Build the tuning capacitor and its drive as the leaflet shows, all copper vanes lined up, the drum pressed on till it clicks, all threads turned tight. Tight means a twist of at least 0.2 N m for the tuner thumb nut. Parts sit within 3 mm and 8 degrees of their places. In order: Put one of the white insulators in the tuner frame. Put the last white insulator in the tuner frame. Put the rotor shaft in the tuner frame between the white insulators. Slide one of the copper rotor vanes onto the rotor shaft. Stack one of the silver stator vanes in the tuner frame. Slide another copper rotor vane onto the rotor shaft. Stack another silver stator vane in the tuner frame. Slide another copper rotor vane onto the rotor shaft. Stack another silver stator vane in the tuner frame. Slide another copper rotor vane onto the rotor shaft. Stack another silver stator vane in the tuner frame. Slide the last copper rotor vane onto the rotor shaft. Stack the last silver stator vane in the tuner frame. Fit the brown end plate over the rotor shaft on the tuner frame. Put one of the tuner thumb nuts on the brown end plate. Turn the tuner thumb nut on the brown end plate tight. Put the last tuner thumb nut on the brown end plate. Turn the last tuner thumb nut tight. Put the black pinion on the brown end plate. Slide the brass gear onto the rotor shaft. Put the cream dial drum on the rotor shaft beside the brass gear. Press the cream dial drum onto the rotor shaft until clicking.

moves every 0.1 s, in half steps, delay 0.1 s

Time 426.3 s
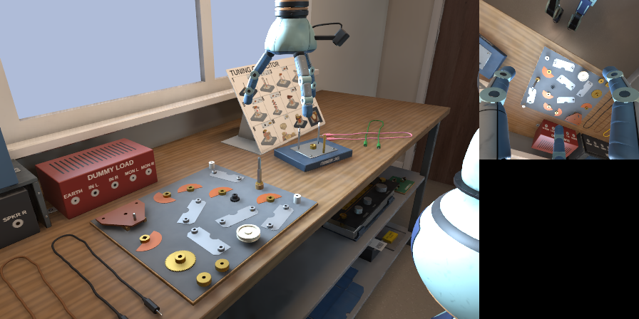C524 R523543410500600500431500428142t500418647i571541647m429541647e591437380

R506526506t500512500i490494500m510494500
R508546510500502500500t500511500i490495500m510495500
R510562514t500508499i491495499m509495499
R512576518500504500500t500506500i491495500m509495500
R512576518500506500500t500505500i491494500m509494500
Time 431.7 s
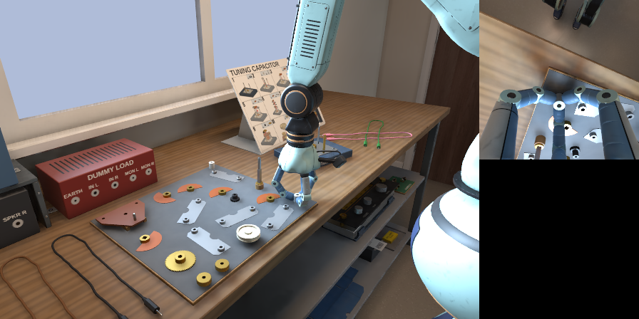C524 R531608422500600500423500436011t500487632i512506632m488507632e551462410

R504464516
R507452538
R511452566
R514456590
R516456604
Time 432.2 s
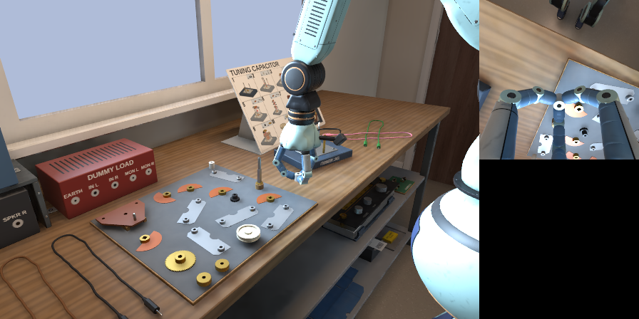C524 R533596433500600500423500436011t500487632i512506632m488507632e559456409

R518458606
R518460608
R518462608
R518462610
R518464610
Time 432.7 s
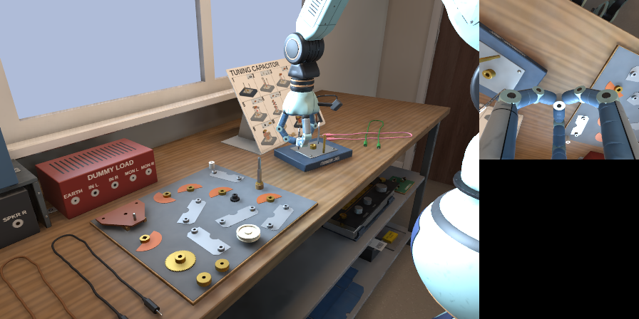C524 R538585463500600500424499436011t500487632i512506632m488507632e568456416

R518470610
R518480604
R516490592
R512502572
R507510544
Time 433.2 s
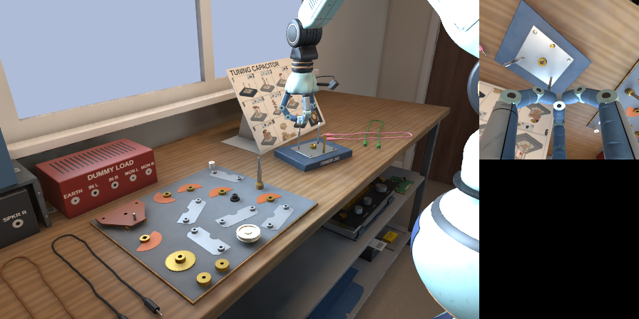C524 R542579490500600499424499435011t500487632i512506632m488507632e572463428

R504514520
R500510506
R500504502
R500502500
hold
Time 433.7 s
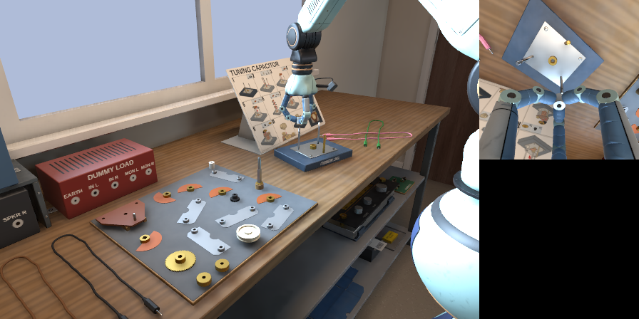C524 R543581494500600500424500436011t500487632i512506632m488507632e571467432

hold
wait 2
R498500498
R496502494
R496502494
R498502496
